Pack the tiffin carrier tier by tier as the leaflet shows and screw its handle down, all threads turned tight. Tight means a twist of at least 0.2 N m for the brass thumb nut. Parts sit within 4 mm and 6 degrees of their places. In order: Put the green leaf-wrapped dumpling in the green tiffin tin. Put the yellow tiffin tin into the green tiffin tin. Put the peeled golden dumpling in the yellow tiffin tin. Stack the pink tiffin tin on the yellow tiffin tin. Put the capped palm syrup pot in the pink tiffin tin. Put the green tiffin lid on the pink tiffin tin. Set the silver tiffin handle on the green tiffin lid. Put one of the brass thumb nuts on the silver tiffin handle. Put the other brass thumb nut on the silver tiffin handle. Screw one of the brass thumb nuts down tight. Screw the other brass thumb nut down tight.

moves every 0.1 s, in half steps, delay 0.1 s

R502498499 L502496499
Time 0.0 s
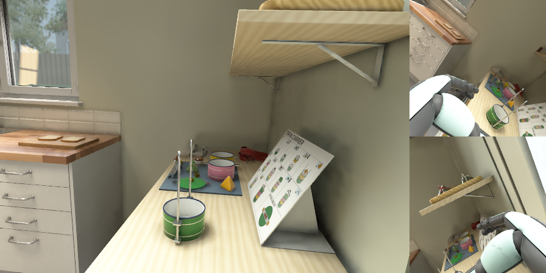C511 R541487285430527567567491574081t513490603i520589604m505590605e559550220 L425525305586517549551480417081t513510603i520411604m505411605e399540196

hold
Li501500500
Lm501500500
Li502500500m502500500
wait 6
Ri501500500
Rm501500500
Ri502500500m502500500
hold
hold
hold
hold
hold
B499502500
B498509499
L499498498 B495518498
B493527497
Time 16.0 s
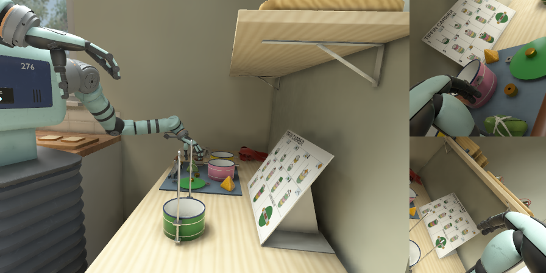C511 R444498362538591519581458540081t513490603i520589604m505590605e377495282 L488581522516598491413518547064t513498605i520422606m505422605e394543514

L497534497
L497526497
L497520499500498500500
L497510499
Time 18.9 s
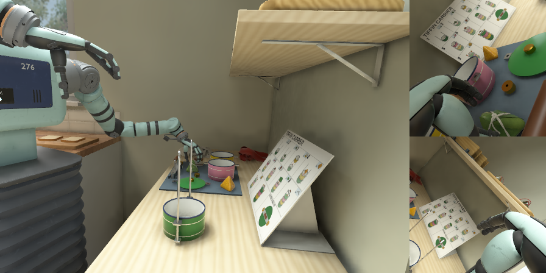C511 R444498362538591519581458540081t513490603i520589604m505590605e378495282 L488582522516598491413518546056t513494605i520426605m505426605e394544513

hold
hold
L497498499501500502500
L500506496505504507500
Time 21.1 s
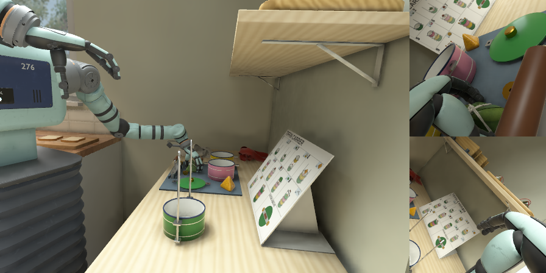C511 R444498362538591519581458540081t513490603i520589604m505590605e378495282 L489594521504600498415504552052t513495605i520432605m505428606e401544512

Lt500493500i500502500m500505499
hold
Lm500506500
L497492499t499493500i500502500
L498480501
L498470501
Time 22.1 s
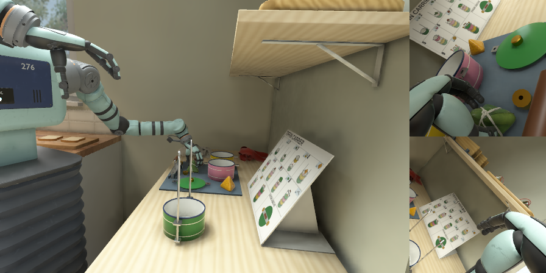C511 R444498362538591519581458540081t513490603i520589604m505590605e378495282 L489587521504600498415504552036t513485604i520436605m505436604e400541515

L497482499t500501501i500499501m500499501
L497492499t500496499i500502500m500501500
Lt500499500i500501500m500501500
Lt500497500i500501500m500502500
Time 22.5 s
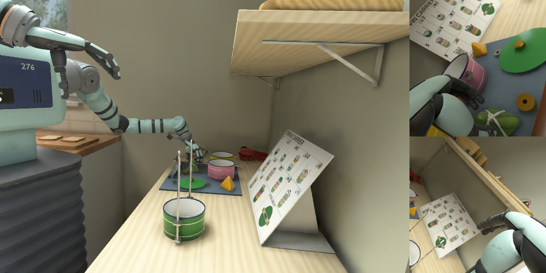C511 R444498362538591519581458540081t513490603i520589604m505590605e378495282 L489584521504600498415504552034t513483604i520437605m505437605e399540516

Lt500503501i500496501m500497501
Lt500511501i500490501m500490501
Lt500517500i500485500m500484500
Lt500516499i500487499m500486499
Lt500510499i500492499
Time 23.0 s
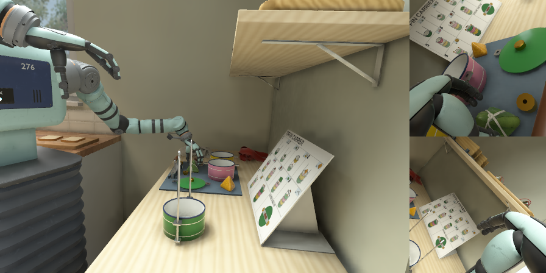C511 R444498362538591519581458540081t513490603i520589604m505590605e378495282 L489584521504600498415504552056t513494605i520426606m505426606e399540516

hold
Lm500499500
L497498499
L501514497503496503500
L505530496505494507500
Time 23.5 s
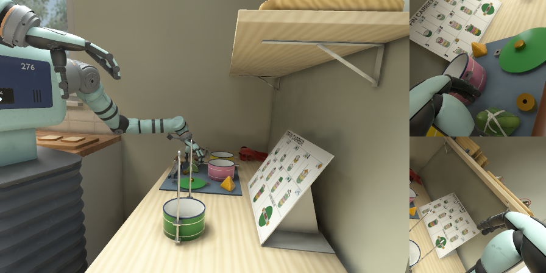C511 R444498362538591519581458540081t513490603i520589604m505590605e378495282 L489584521504600498415504552068t513501604i520420605m505420605e399540516

L503532497504496505500
L499526498
L497520497
L497518497
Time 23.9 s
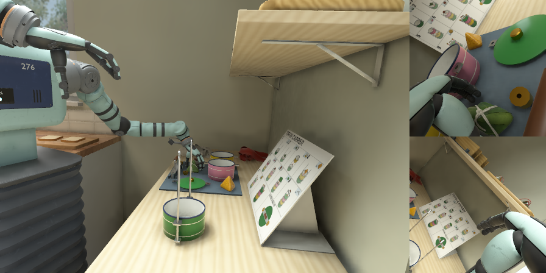C511 R444498362538591519581458540081t513490603i520589604m505590605e378495282 L490592521500600500413500550068t513501604i520420605m505420605e402542514

L497510499
hold
hold
Lt500494500i500505500m500505500
Lt500489500i500511500m500511500
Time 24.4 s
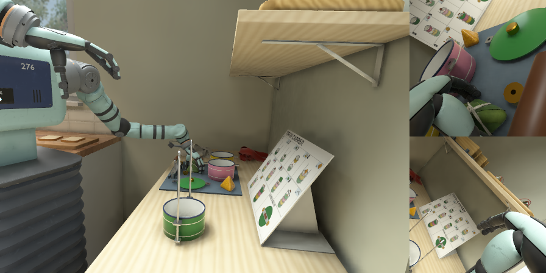C511 R444498362538591519581458540081t513490603i520589604m505590605e378495282 L490595521500600500413500550068t513501604i520421605m505420605e402543512

Lt500488500i500512500m500512500
Lt500488500i500512500m500512500
Lt500499500i500501500m500499500
Lt500494500i499501500m500499500
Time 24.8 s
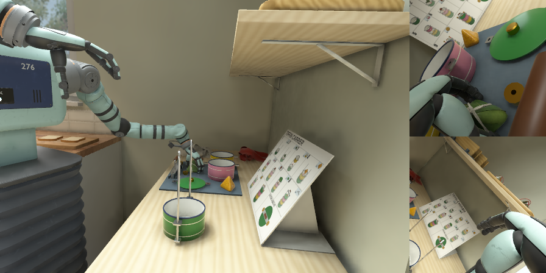C511 R444498362538591519581458540081t513490603i520589604m505590605e378495282 L490595521500600500413500550051t513493605i521430605m505430605e402543512

Lt501490500i499503500m500501500
Lt501488500i499505500m500503500
Lt501488499i499507499m500505499
Lm500506499
Li499508500
Li499507500
hold
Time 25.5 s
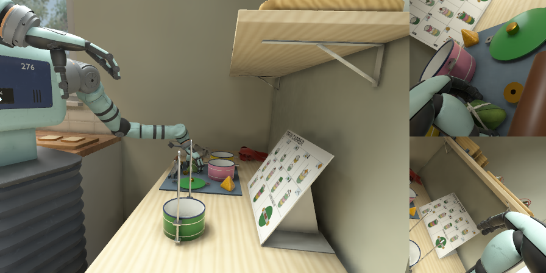C511 R444498362538591519581458540081t513490603i520589604m505590605e378495282 L490595521500600500413500550048t513491605i520430605m505431605e402543512

L497492499
L497486499
L497476499
L497468499
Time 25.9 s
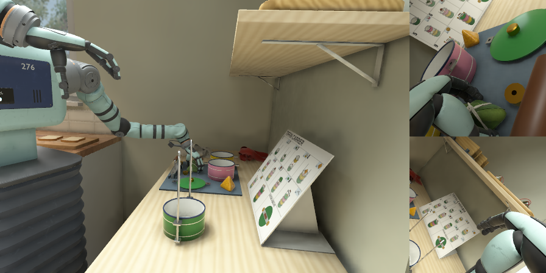C511 R444498362538591519581458540081t513490603i520589604m505590605e378495282 L490594521500600500413500550047t513490605i520430605m505431605e402543513

L497460499
L497458499
L497466499t500489499i499508499m501505499
L497480499
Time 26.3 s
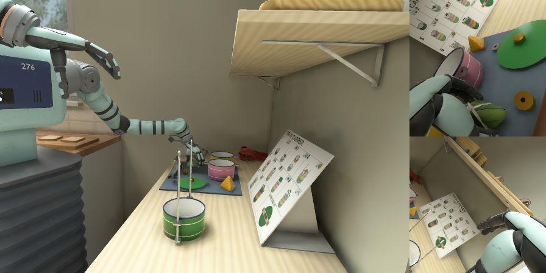C511 R444498362538591519581458540081t513490603i520589604m505590605e377495282 L490586521500600501413500550046t513490604i520431605m505432605e401540516

hold
hold
L493472488
L486450473
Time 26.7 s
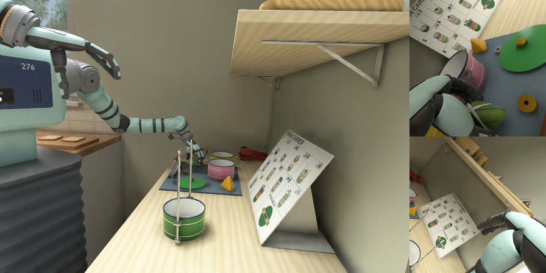C511 R444498362538591519581458540081t513490603i520589604m505590605e378495282 L490584521500600500413500550045t513489604i520432605m505433605e400539516

L474446448497500499500e469496509
L466452421497502499500e463502503
L461462408e464504501
L461474402497504499500e469508497
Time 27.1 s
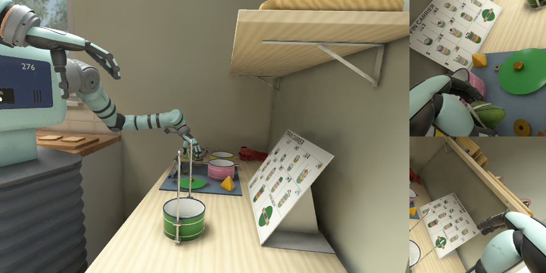C511 R444498362538591519581458540081t513490603i520589604m505590605e377495282 L485574510501600500414501550044t513489604i520432605m505433605e394538519

L462482399e476512492
L464484398496502500500e483514489
L468486397496502500500e492516484
L469488396497504499500e499520481
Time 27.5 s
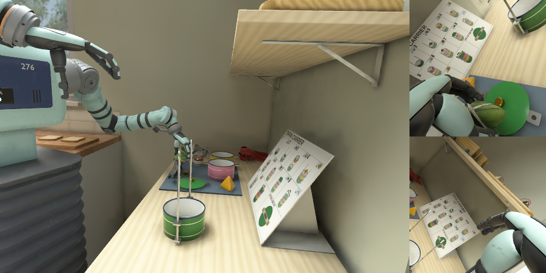C511 R444498362538591519581458540081t513490603i520589604m505590605e378495282 L477570488502600499414502552044t513489604i520432605m506433605e388540517

L471488395e509522478
L474490397497502499500e517526472
L479490394497504499500e526530467
L483490393e536532461
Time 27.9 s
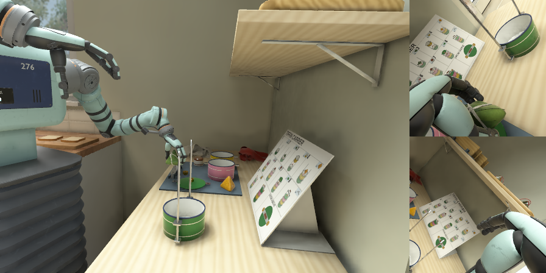C511 R444498362538591519581458540081t513490603i520589604m505590605e378495282 L471569465503600498415503553043t513488604i520432605m506433605e389545512

L488488395497502499500e542532452
L495488395497502499500e547532444
L503490394497504499500e555532436
L510492396e559528429
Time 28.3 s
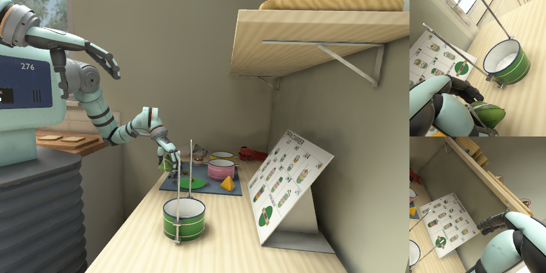C511 R444498362538591519581458540081t513490603i520589604m505590605e378495282 L469567442504600497416505554043t513488604i520433605m506433605e398553501

L519492397497502499500e560524422
L529492401
L542498407497502499500
L551506414
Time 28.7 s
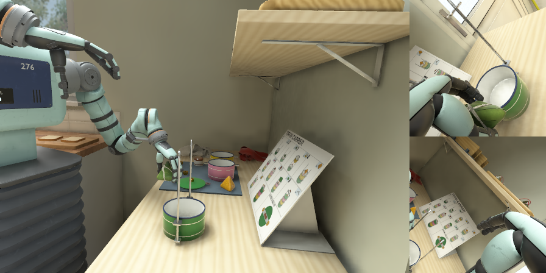C511 R444498362538591519581458540081t513490603i520589604m505590605e378495282 L474566419504600496417505556043t513488604i520433605m506433605e412558484

L557522429t502490499
L555540447
L536554471
L512558493
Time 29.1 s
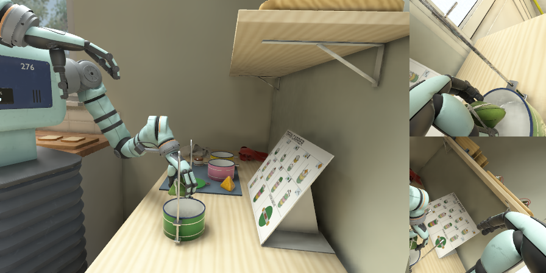C511 R444498362538591519581458540081t513490603i520589604m505590605e378495282 L486572402504600496417505556043t513488604i520433605m506433605e423557471

L501560504
L498558505
L498548505499500498500
L499538503
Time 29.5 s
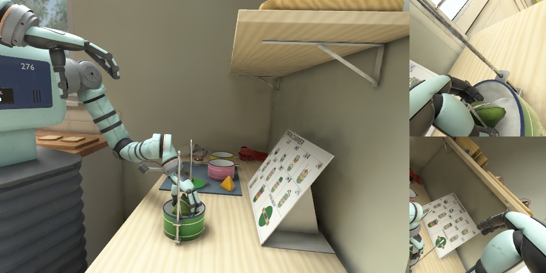C511 R444498362538591519581458540081t513490603i520589604m505590605e377494282 L488585401504600495417506556043t514488605i520433605m506433605e420558471

L499530503
L499524503
L499512503
hold
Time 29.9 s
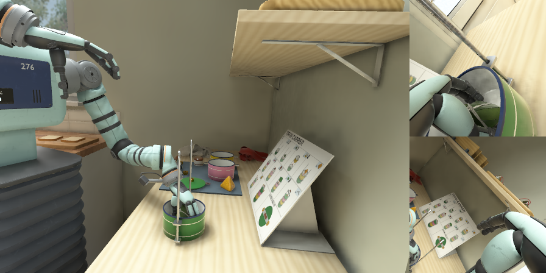C511 R444498362538591519581458540081t513490603i520589604m505590605e378495282 L488593401505600495418506556043t514488605i520433605m506433605e419559472

Lt500490499m500503500
L498496501
hold
hold
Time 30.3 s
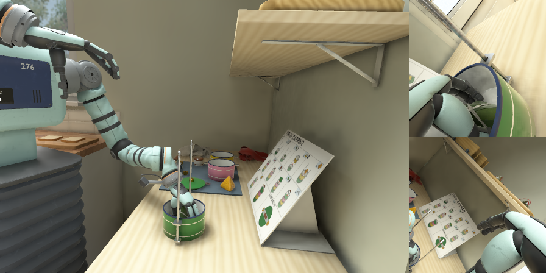C511 R444498362538591519581458540081t513490603i520589604m505590605e378495282 L488594401505600495418507556043t513488605i520433605m505433605e419559472

hold
L499498503
hold
hold
hold
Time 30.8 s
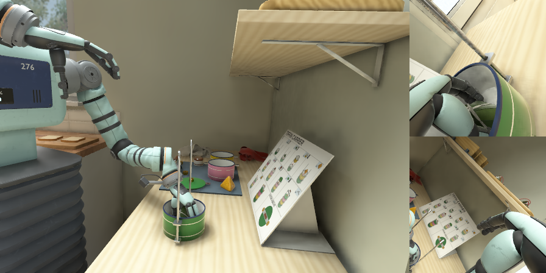C511 R444498362538591519581458540081t513490603i520589604m505590605e378495282 L488594402505600495418507556043t513488605i520433605m505433605e419559472

L498498501499500498500
L497502499497502497500
L497504499497502497500
L498504501497500497500t500493499i500505500
Lt500498500i500502500m500501500
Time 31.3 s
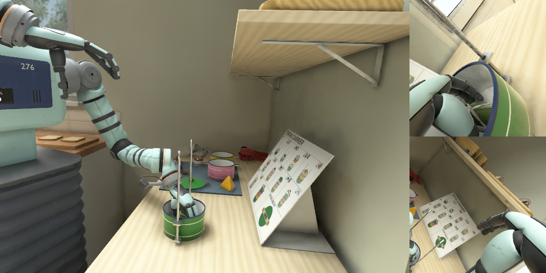C511 R444498362538591519581458540081t513490603i520589604m505590605e378495282 L488595401506600494418509557043t513488605i520433605m505433605e418559473

Lt500501500i500499500m500499500
Lt500502500m500498500
Lt500503500i499498500m500498500
Lt500503500i500498500m500498500
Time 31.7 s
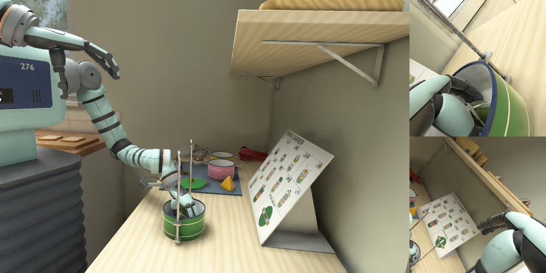C511 R444498362538591519581458540081t513490603i520589604m505590605e378495282 L489595401507600493418510556045t513488604i520431605m505431605e418559473

Lt500505500i500497500m500496500
Lt500506500i500497500
Lt500507500
Lt500507500
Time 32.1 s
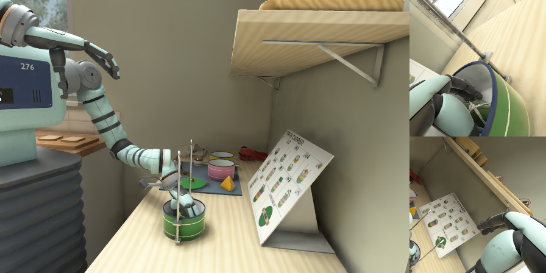C511 R444498362538591519581458540081t513490603i520589604m505590605e378495282 L489595401507600493418510556050t513490604i520427605m505428605e418559473

L498500501499500498500t500508500m500499500
L496498501495500491500t500511500i500497500m500497500
L494496502491500486500m500496500
Lt500510499i500498500m500497500
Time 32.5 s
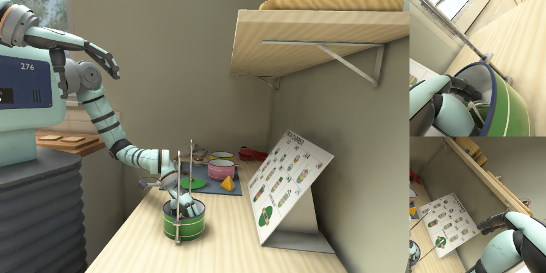C511 R444498362538591519581458540081t513490603i520589604m505590605e378495282 L489595401511599490418514556058t513496605i520425605m505426605e417559473

L497500503499500496500m500499500
hold
Lt499504499
L498498501t499503500
L496476501t499502500
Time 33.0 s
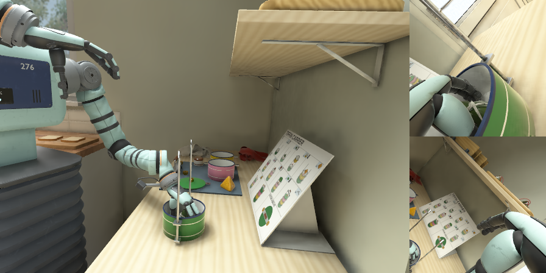C511 R444498362538591519581458540081t513490603i520589604m505590605e378495282 L488594401513598489419517556064t513500604i520424605m505424605e415560475

L497448503t499500500
L497430503t500496500
L496422501i500503500m500503500
L498416501500498500500t500492500i500509500m500508500
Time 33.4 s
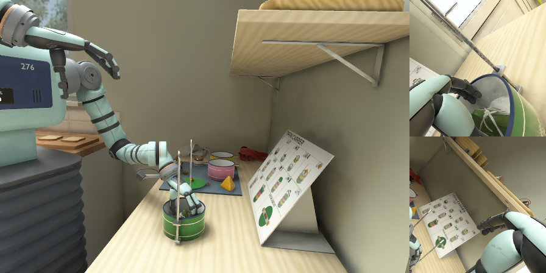C511 R444498362538591519581458540081t513490603i520589604m505590605e378495282 L488585402514598489419518556065t513501604i520424605m505424605e416559475

L501410502t500487500i500513500m500512500
L506402500499496498500t500487500i500512500m500512500
L513396500500492496500t500487500i500511500m500512500
L523398504502488495500t500489500i500505500m500505500
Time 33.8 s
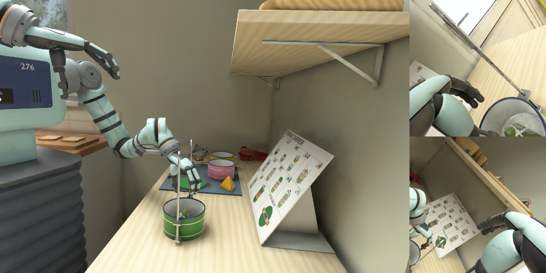C511 R444498362538591519581458540081t513490603i520589604m505590605e378495282 L489566402515598489418519554042t513490604i520436605m505435605e422557472

L534402511502484493500t500497500i500504500m500504500
L545414524500480489500t500498500m500502500
L555432537500474487500t500501500m500501500
L555456556500468487500t500495499i499503499m500503499
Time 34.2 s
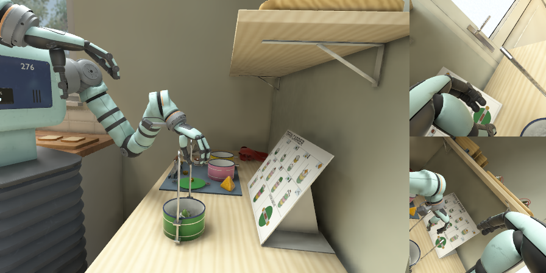C511 R444498362538591519581458540081t513490603i520589604m505590605e378495282 L497545404521597491413523544028t513482604i520442605m505441605e432553465

L551480573500466487500t500499500i499500500m500501500
L544498588500466487500t500497500i500502500m500502500
L536512595498466490500t500500501i500499501m500499501e484502549
L529520598497466493500t500498500i500501500m500501500
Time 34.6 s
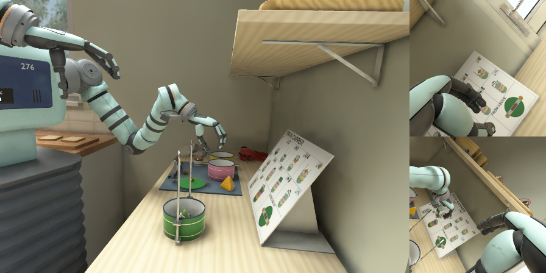C511 R444498362538591519581458540081t513490603i520589604m505590605e377495282 L509540420531595497407531522024t513480604i520443605m505443605e433551468

L522522599497468493500t500500501i500499500m500499500
L518524598498470494500t499500500
L514524599499470496500t500501500
L510524599497472497500e474504540
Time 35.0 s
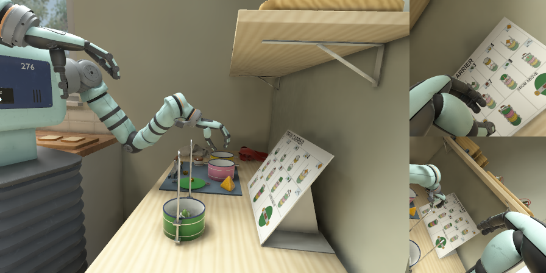C511 R444498362538591519581458540081t513490603i520589604m505590605e377495282 L515545442535593503407536498024t513479605i520443605m505443605e428552478

L508526600497472499500e474500540
L504524601498472501500e476500533
L503522599498472501500e478500527
L501524600498472501500t500499500e479500525
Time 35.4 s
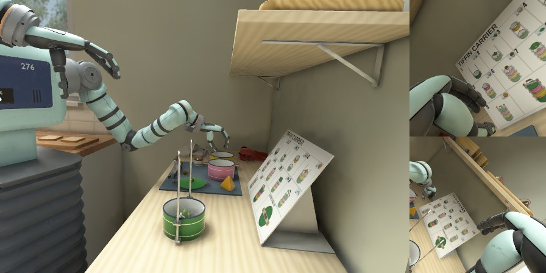C511 R444498362538591519581458540081t513490603i520589604m505590605e377494282 L517551464535593508409536477025t513480605i520443605m505442605e422553486

L501522600498472501500e483496523
L499520601498474501500
L497520599499474503500
L497520599499472503500
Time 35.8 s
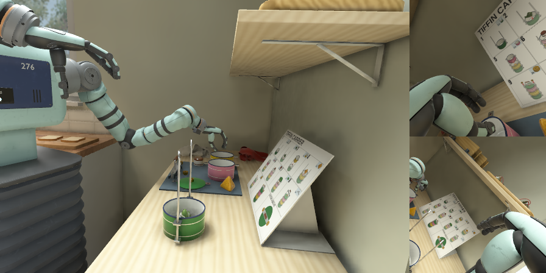C511 R444498362538591519581458540081t513490603i520589604m505590605e377495282 L518556487532594513416534458024t513479605i520443605m505442605e418552492

L497520599499472503500
L497518599500474504500e504486522
L497518599500474504500e508482522
L496520598500472504500e511484517
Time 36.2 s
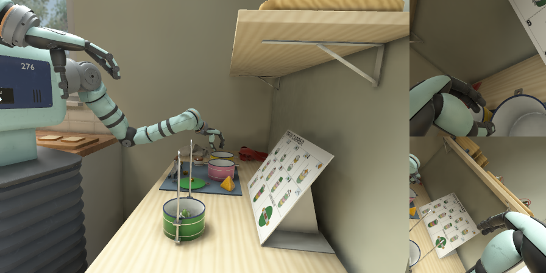C511 R444498362538591519581458540081t513490603i520589604m505590605e377495282 L517562509526595517425531442024t513479605i520443605m505442605e417550496

L496520591500474504500
L495522572500478504500
L497522548501484504500
L498512522503492501500
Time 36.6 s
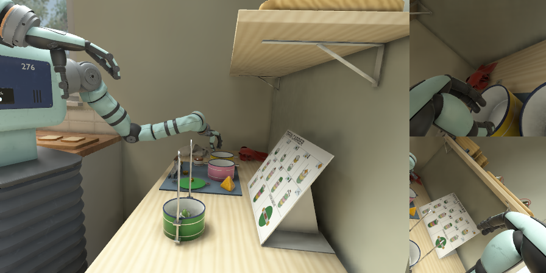C511 R444498362538591519581458540081t513490603i520589604m505590605e378495282 L517567529519596520436528428024t513479605i520443605m505442605e420546499

hold
hold
hold
hold
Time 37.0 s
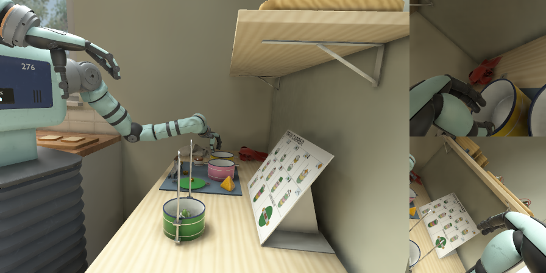C511 R444498362538591519581458540081t513490603i520589604m505590605e377495282 L517569532517596522439528426024t513479605i520443605m505442605e421546500

hold
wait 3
L497520497
L497544497
L497548499
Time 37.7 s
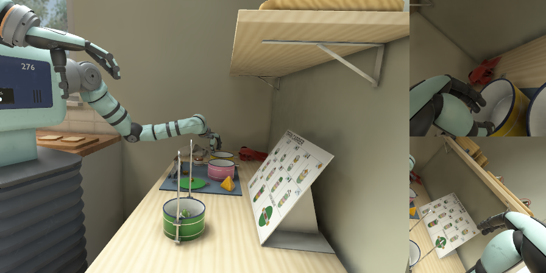C511 R444498362538591519581458540081t513490603i520589604m505590605e378495282 L517571532518596522439528426024t513479605i520443605m505442605e420546499

L497544499
L497536499
L497526499
L497512499
